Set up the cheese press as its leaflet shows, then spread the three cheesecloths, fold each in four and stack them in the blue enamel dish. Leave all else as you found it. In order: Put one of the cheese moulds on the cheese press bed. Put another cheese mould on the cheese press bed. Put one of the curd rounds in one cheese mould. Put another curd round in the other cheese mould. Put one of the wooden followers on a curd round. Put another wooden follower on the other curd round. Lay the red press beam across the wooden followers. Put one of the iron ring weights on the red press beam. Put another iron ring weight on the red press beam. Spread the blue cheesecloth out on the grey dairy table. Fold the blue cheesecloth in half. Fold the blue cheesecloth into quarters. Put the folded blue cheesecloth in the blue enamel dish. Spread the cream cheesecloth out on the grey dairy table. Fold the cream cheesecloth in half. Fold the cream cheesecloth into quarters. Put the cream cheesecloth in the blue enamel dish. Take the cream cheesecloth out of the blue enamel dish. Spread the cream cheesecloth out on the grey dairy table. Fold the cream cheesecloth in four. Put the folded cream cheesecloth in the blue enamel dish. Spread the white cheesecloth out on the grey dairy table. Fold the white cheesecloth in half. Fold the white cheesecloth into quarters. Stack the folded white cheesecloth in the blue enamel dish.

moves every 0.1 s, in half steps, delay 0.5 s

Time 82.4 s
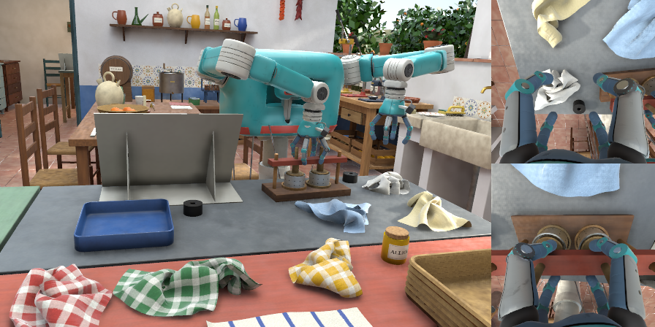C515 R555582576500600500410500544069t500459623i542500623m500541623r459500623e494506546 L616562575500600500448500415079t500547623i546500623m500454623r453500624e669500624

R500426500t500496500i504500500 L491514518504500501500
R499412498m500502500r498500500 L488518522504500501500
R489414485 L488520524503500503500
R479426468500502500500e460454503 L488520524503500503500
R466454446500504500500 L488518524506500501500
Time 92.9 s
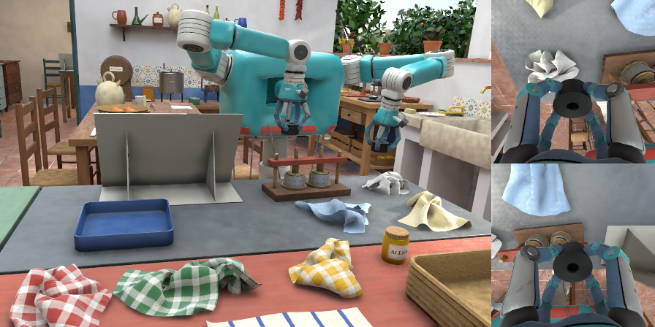C515 R539552562500600500415500552046t500470622i530500622m500530623r470500623e469489546 L613568584493598516447510416046t500529623i530500623m500469623r469500623e670504624

R502494507i464499480r537499479 L500492502i464498479r537498479
Ri464499480r537499479 Li464498479r537498479
Ri464499480r537499479 Li464498479r537498479
Ri464498480r537498479 Li464498479r537498479
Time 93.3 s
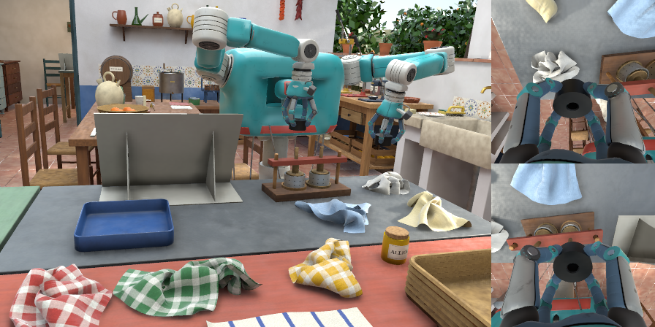C515 R544551572500600500415500552046t500470622i530500622m500530623r470500623e477487547 L615562582493598516447510416046t500529623i530500623m500469622r469500623e669501624

Ri464498480r537498479 Li464498479r537498479
Ri464498480m499464479r537498479 Li464498479r537498479
R497496503i464498480m499464479r537498479 Li464498479r537498479
Ri464498479m499464479r537498479 Li464498479r537498479
Ri464498479m499464479r537498479 Li464498479r537498479
Ri464498480m499464479r537498479 Li464498479r537498479
Ri464498480m499464479r537498479 Li464498479r537498479
R500500502i464498479m499464479r537498479 Li464498479r537498479
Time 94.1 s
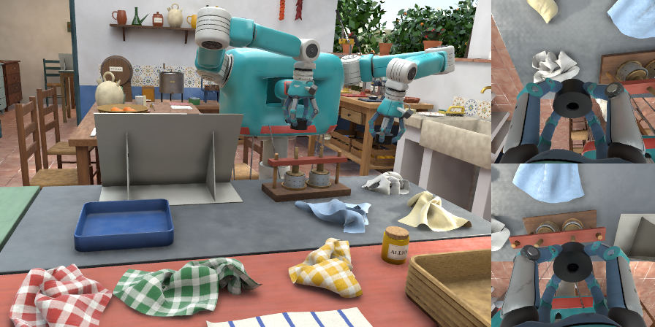C515 R545551572500600500415500552046t500470622i530500622m500530623r470500623e477487547 L615562582493598516447510416046t500529623i530500623m500469622r469500623e670501624

R499510504i464498479m499464479r537498479 Li464498479r537498479
R499524504i464498479m499464479r537498479 Li464498479r537498479
R499536504i464498479m499464479r537498479 Li464498479r537498479
R497542503t500526488i464498480r537498480 Li464498479r537498479
R497542503i464498480r537498480 Li464498479r537498479
R497532503i464498479m499464479r537498479 Li464498479r537498479
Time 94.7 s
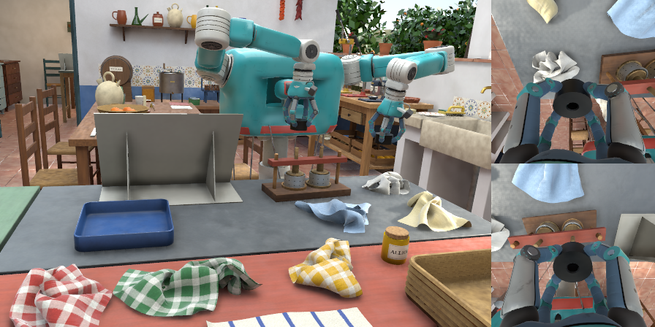C515 R545553572500600500415500552046t500470622i530500622m500530623r470500623e478488547 L615562582493598516447510416046t500529623i530500623m500469622r469500623e670501624

Ri464498479m499464479r537498479 Li464498479r537498479
Ri464498479m499464479r537498479 Li464498479r537498479
Ri464498479m499464479r537498479 Li464498479r537498479
R500494502i464498479m499464479r537498479 Li464498479r537498479
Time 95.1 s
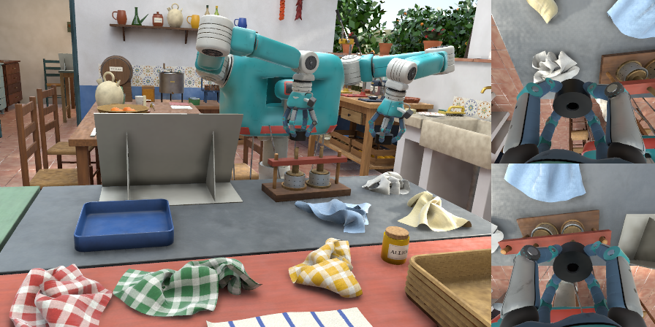C515 R544562572500600500415500552046t500470622i530500622m500530623r470500623e479493545 L615562582493598516447510416046t500529623i530500623m500469622r469500623e670501624

R500496502i464498479m499464479r537498479 Li464498479r537498479
R500500502i464498479m499464479r537498479 Li464498479r537498479
R499502504i464498479m499464479r537498479 Li464498479r537498479
R499506504i464498479m499464479r537498479 Li464497479r537497479
R500506502i464498479m499464479r537498479 Li464497479r537497479
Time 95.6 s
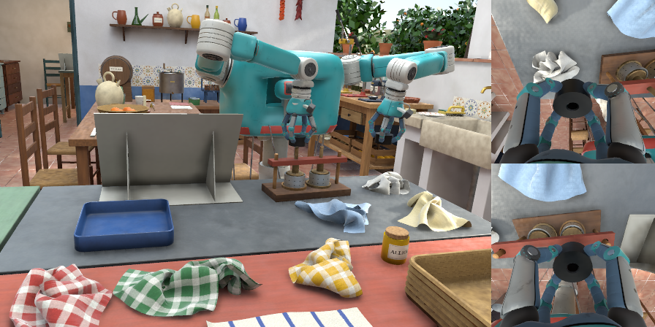C515 R544564572500600500415500552046t500470622i530500622m500530623r470500623e479494545 L615562582493598516447510416046t500529623i530500623m500469622r469500623e670501624

R500506502i464498479m499464479r537498479 Li464497479r537497479
R500504502i464498479m499464479r537498479 Li464497479r537497479
R499502504i464498479m499464479r537498479 Li464497479r537497479
R499500504i464498479m499464479r537498479 Li464497479r537497479
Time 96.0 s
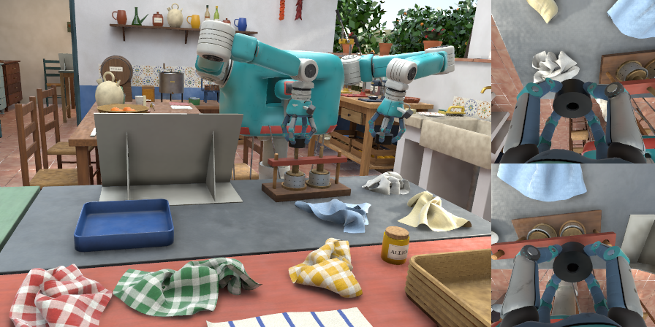C515 R545566573500600500415500552046t500470622i530500622m500530623r470500623e480495545 L615562582493598516447510416046t500529623i530500623m500469622r469500623e670501624

Ri464498479m499464479r537498479 Li464497479r537497479
Ri464498479m499464479r537498479 Li464497479r537497479
Ri464498479m499464479r537498479 Li464497479r537497479
Ri464498479m499464479r537498479 Li464497479r537497479
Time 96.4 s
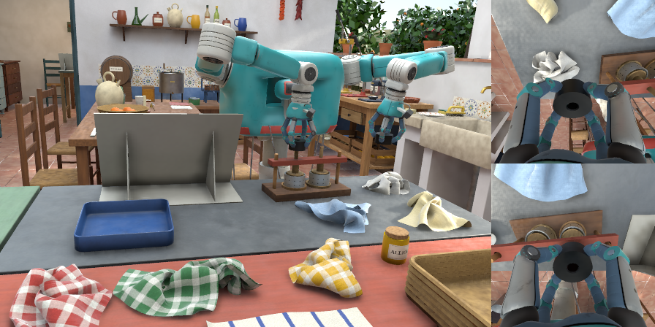C515 R545568572500600500415500552046t500470622i530500622m500530623r470500623e480497545 L615562582493598516447510416046t500529623i530500623m500469622r469500623e670501624

R498496501i464498479m499464479r537498479 Li464497479r537497479
R498500501i464498479m499464479r537497479 Li464497479r537497480
R500504502i464497479m499464479r537497479 Li464497479r537497480
R500508502i464497479m499464479r537497479 Li464497479r537497479
R500512502i464497479m499464479r537497479 Li464497479r537497479
R499512504i464497479m499464479r537497479 Li464497479r537497480
R499510504i464497479m499464479r537497479 Li464497479r537497480
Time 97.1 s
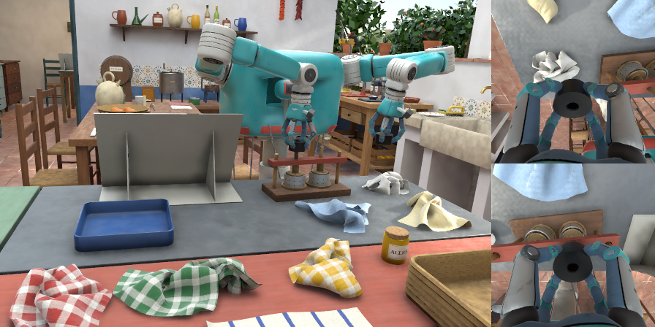C515 R544569573500600500415500552046t500470622i530500622m500530623r470500623e480497544 L615562582493598516447510416046t500529623i530500623m500469622r469500623e670501624

R500510502i464497479m499464479r537497479 Li464497479r537497480
R498508501i464497479m499464479r537497479e504500501 Li464497479r537497480
R498504501i464497479m499464479r537497479 Li464497479r537497480
Ri464497479m499464479r537497479 Li464497479r537497480
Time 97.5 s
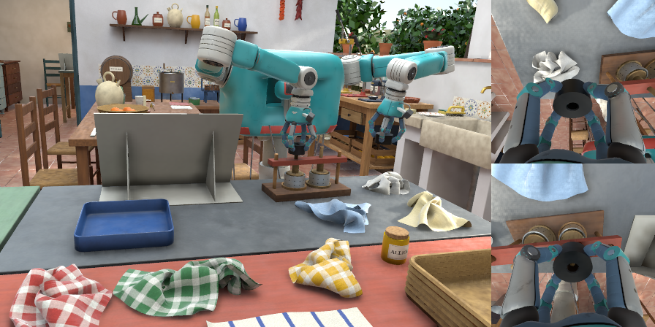C515 R545572572500600500415500552046t500470622i530500622m500530623r470500623e481499544 L615562582493598516447510416046t500529623i530500623m500469622r469500623e670501624

R499496504i464497479m499464479r537497479 Li464497479r537497480
Ri464497479m499464479r537497479 Li464497480r537497480
Ri464497479m499464479r537497479 Li464497480r537497480
Ri464497479m499464479r537497479 Li464497480r537497480
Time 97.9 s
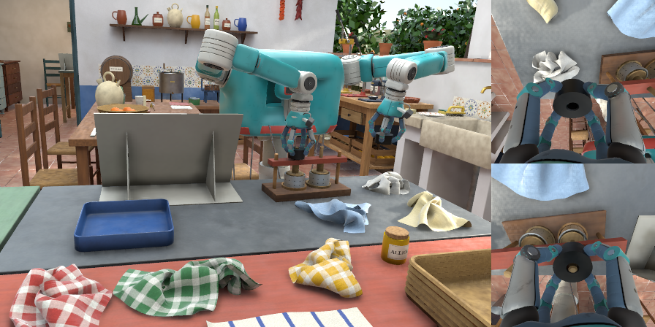C515 R544575572500600500415500552046t500470622i530500622m500530623r470500623e481500544 L615562582493598516447510416046t500529623i530500623m500469622r469500623e670501624

R500498502t500514495i480498492m499480492r521498492 Li464497480r537497480
Rt500499500i499500500m500499500r501500500 Li464497480r537497480
Rt500499500i501500500m500501500r499500500 Li464497480m500538479r537497480
Rt500498500i502500500m500502500r498500500 Li464497480r537497480
Rt500497500i503500500m500503500r497500500 Li464497480r537497480
Rt500493500i507500500m500508500r493500500 Li464497480r537497480
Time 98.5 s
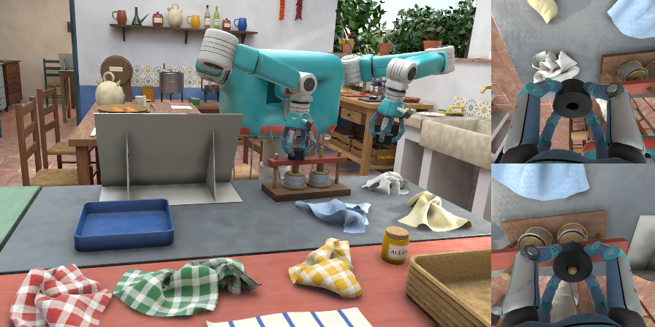C515 R545576573500600500415500552047t500470622i530500622m500530623r470500623e482500544 L615562582493598516447510416046t500529623i530500623m500469622r469500623e670501624

Ri507500500 Li464497480r537497480
Li464497480r537497480
Li464497480r537497480
Rm500501500 Lt500475488i464497480r537497480
Li464497480r537497480
Li464497480r537497480
